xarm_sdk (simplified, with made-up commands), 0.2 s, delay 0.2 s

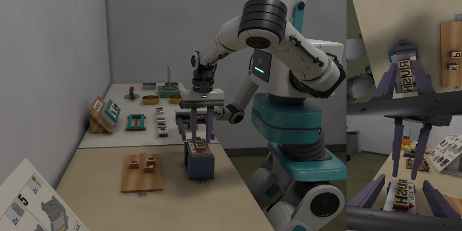R 367 94 130, -10 98 -19, 99 10 0, 90. L 362 135 138, 0 0 -100, 99 10 0, 37. Base. Camera 456 997 505, 0 -95 -31, -100 0 0
right.set_servo_cartesian([367.2, 94.3, 130.1, 178.7, -79.0, 97.2])
right.set_gripper_position(598)
left.set_servo_cartesian([361.7, 135.1, 138.0, -179.8, -0.1, 95.9])
left.set_gripper_position(245)
base.move(0.0, 0.0, 0.0)

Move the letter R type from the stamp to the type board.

right.set_servo_cartesian([365.2, 106.1, 95.1, 179.3, -79.0, 96.7])
right.set_gripper_position(532)
left.set_servo_cartesian([361.3, 135.1, 116.5, -179.7, -0.1, 95.9])
base.move(-0.2, 0.0, 0.0)
